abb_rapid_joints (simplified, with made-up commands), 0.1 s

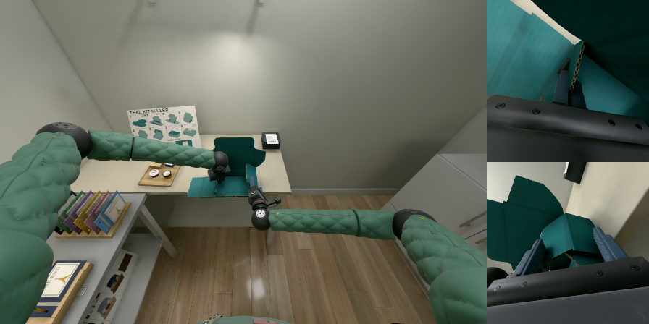R joints 47 39 -93 115 -40 -78 161, 704 -67 873, 99 5 -11, -7 -49 -87, 82. L joints 83 34 -115 100 61 -65 101, 776 136 817, 24 11 -96, 40 -92 -1, 2. Torso joints 776. Base. Head 0 42. Camera 145 -1 1542, 74 0 -68, 0 -100 0
T_ROB_R: MoveAbsJ [46.9,38.7,-92.7,115.1,-40.1,-78.1,160.9], v10, fine, tool0;
T_ROB_R: g_MoveTo 81.6;
T_ROB_L: MoveAbsJ [83.4,33.8,-115.1,99.9,61.1,-65.1,101.1], v10, fine, tool0;
T_ROB_L: g_MoveTo 2.3;
Set_torso [776.5];
Set_base [0.0,0.0,0.0];
Set_head [0.0,42.1];

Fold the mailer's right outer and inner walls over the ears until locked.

T_ROB_R: MoveAbsJ [45.4,38.2,-88.5,112.2,-39.6,-73.7,158.6], v200, fine, tool0;
T_ROB_R: g_MoveTo 81.5;
T_ROB_L: MoveAbsJ [82.9,33.6,-115.4,99.4,60.9,-64.9,101.0], v50, fine, tool0;
T_ROB_L: g_MoveTo 0.0;
Set_torso [775.3];
Set_head [0.1,42.1];
